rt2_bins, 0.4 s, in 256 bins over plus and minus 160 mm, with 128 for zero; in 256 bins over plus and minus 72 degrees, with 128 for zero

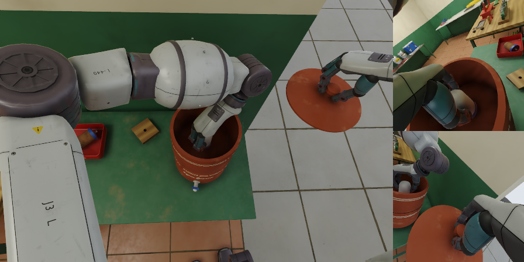R 510 -392 429, 5 2 -100, 91 41 6, 19, tips 20 37 153, 29 77 154, 6 75 154. L 543 -40 269, 0 0 -100, 48 -87 0, 44, tips 33 -23 153, 28 -92 155, 4 -84 154. Camera 286 99 925, 39 -16 -91, -29 -95 4

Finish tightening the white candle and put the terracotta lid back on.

0 128 128 128 128 128 128 247 129 128 128 128 128 128 128 128 128 128 128 128 128 128 128 127 123 136 128 129 121 128 128 115 128
